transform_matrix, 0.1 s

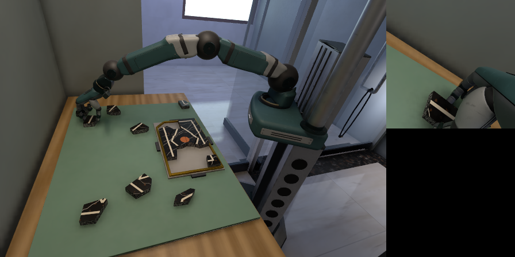R 795 255 34, -1 2 -100, 96 27 0, 24, tips 15 18 124, 15 70 125, 7 45 63. Base. Camera 261 866 515, 13 -82 -56, -97 -23 11
matrix: -0.275 0.962 -0.006 0.795 0.961 0.275 0.025 0.255 0.026 0.001 -1.000 0.034; gripper: 0.024; thumb: 0.015 0.018 0.124; index: 0.015 0.070 0.125; middle: 0.007 0.045 0.063
base: 0.000 0.000 0.000

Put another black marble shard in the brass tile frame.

matrix: -0.146 0.989 -0.014 0.795 0.982 0.147 0.115 0.254 0.116 0.003 -0.993 0.035; gripper: 0.009; thumb: 0.016 0.028 0.123; index: 0.016 0.059 0.122
